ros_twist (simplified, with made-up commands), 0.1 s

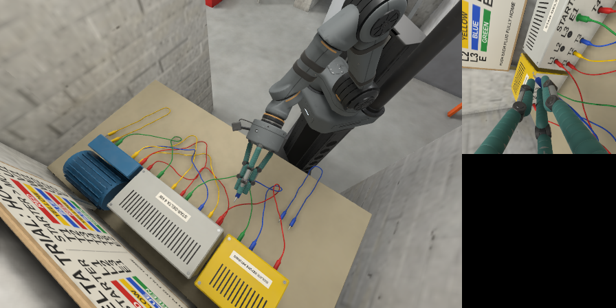R 495 354 244, 57 64 -52, 47 -77 -43, 16. Base. Camera 586 518 831, -13 -43 -90, -97 25 3

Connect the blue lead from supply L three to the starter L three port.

twist: {linear: {x: 0.162, y: -0.089, z: -0.151}, angular: {x: -0.13, y: 0.11, z: -0.15}}
gripper: {position: 0.000}
cmd_vel: {linear: {x: 0.000, y: 0.000}, angular: {z: 0.00}}
